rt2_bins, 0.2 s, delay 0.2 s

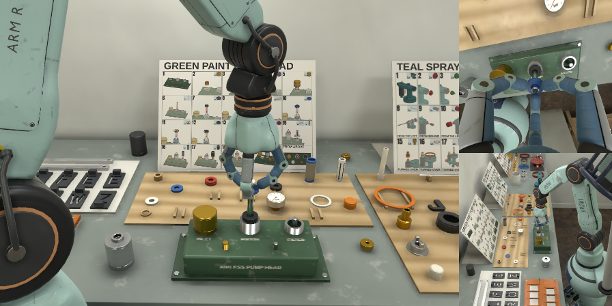R 250 -267 133, 0 0 -100, -63 -77 0, 23, tips 0 -22 133, 17 10 133, -15 8 133. Base. Camera -334 -246 501, 89 3 -45, 3 -100 0

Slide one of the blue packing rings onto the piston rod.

0 128 128 113 128 128 128 241 128 128 128 128 128 128 128 128 128 128 128 128
